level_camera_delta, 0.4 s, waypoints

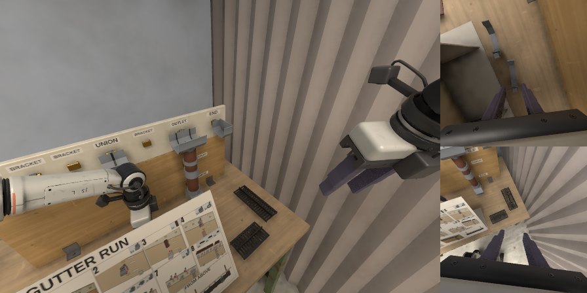R 242 261 255, -3 94 34, 99 0 10, 52. L -230 573 340, 0 100 0, -39 0 92, 42. Base. Camera 657, 0 54 84, 100 0 0

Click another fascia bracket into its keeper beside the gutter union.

R500500500 L497566501500501500500 B500500500
